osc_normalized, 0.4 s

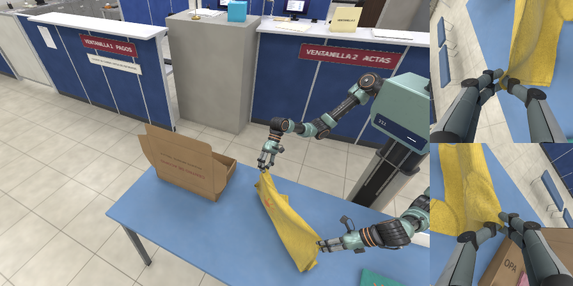R 701 -193 288, 56 41 -72, 82 -14 56, 0, tips 0 -6 145, 12 3 147, -12 0 145. L 700 207 260, 56 -41 -72, -82 -14 -56, 0, tips 0 8 146, 12 -4 148, -12 -1 146. Base. Camera 1208 374 1122, -30 -68 -67, -91 42 -2

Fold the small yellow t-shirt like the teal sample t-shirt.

[-0.150, 0.003, -0.122, -0.012, 0.025, 0.011, 1.00, 0.000, 0.000, 0.000, 0.000, 0.000, 0.000, 0.000, 0.000, 0.000, -0.145, -0.002, -0.116, 0.014, 0.016, 0.001, 1.00, 0.000, 0.000, 0.000, 0.000, 0.000, 0.000, 0.000, 0.000, 0.000, 0.000, 0.000, 0.000]
